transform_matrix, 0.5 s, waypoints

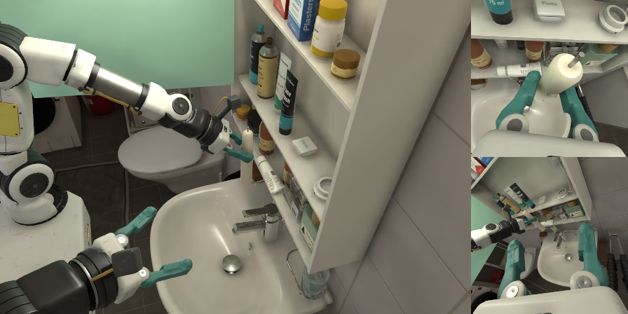R 326 -197 1466, 84 46 -29, 36 -87 -33, 72. L 546 100 1302, 76 -23 -60, -28 -96 0, 24. Camera 327 -502 1913, 22 68 -70, 95 -30 1
right matrix: 0.404 0.359 0.841 0.326 -0.171 -0.874 0.455 -0.197 0.899 -0.328 -0.291 1.466; gripper: 0.072
left matrix: 0.580 -0.282 0.764 0.546 -0.168 -0.959 -0.227 0.100 0.797 0.003 -0.604 1.302; gripper: 0.024

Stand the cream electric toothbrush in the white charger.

right matrix: 0.403 0.360 0.841 0.325 -0.171 -0.874 0.456 -0.197 0.899 -0.327 -0.290 1.466
left matrix: 0.565 -0.349 0.748 0.558 -0.210 -0.937 -0.278 0.049 0.798 0.000 -0.603 1.385; gripper: 0.000
